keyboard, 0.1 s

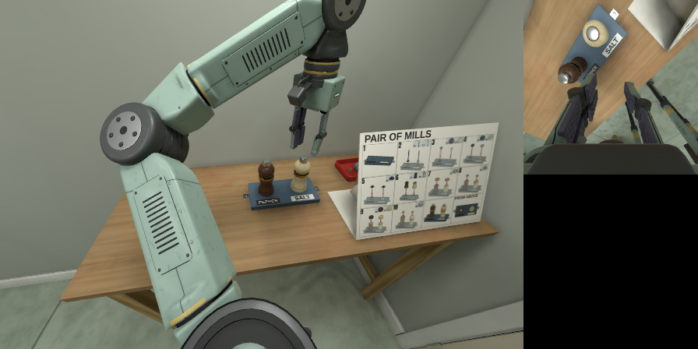R 110 225 373, 0 100 0, 74 0 -68, 40. Base. Head -9 41. Camera 1338, 0 66 75, 100 0 0

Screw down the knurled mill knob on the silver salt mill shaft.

esc
